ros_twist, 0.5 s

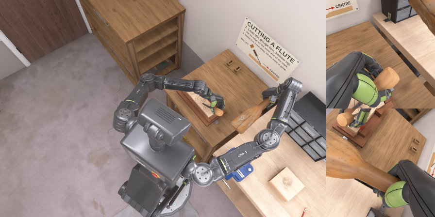R 599 -321 1095, -16 -36 -92, 30 87 -39, 0, tips 14 47 120, 21 44 123, 4 43 121, -12 47 122, -27 47 108. L 468 -103 982, -33 -38 -87, -87 48 12, 32, tips 17 -21 124, 21 -70 125, 4 -67 125, -12 -63 121, -27 -65 109. Base. Camera -173 -203 2278, 33 26 -91, 59 -81 -2

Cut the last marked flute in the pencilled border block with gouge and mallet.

right_twist: {linear: {x: 0.000, y: 0.000, z: 0.001}, angular: {x: 0.00, y: 0.00, z: 0.00}}
right_gripper: {position: 0.000}
right_thumb: {thumb_x: 0.000, thumb_y: 0.000, thumb_z: 0.000}
right_index: {index_x: 0.000, index_y: 0.000, index_z: 0.000}
right_middle: {middle_x: 0.000, middle_y: 0.000, middle_z: 0.000}
right_ring: {ring_x: 0.000, ring_y: 0.000, ring_z: 0.000}
right_little: {little_x: 0.000, little_y: 0.000, little_z: 0.000}
left_twist: {linear: {x: 0.001, y: 0.000, z: 0.001}, angular: {x: 0.00, y: 0.00, z: 0.00}}
left_gripper: {position: 0.017}
left_thumb: {thumb_x: 0.000, thumb_y: 0.000, thumb_z: 0.000}
left_index: {index_x: -0.001, index_y: 0.002, index_z: -0.002}
left_middle: {middle_x: 0.000, middle_y: 0.000, middle_z: 0.000}
left_ring: {ring_x: 0.000, ring_y: 0.000, ring_z: 0.000}
left_little: {little_x: 0.000, little_y: 0.000, little_z: 0.000}
cmd_vel: {linear: {x: 0.000, y: 0.000}, angular: {z: 0.000}}
